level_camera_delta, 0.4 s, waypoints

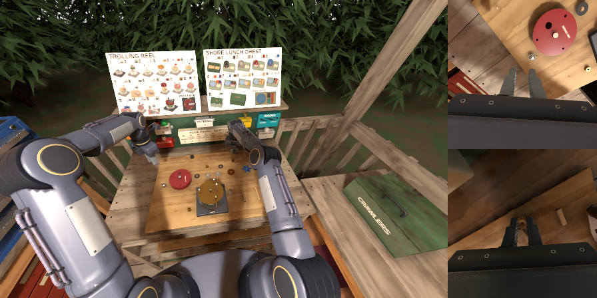R 68 696 678, 3 99 10, 96 0 -29, 15. L -340 539 468, 0 100 0, 85 0 -53, 21. Base. Camera 723, 0 70 71, 100 0 0

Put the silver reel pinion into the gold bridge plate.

R492439477500485499485 L500500500 B500500500
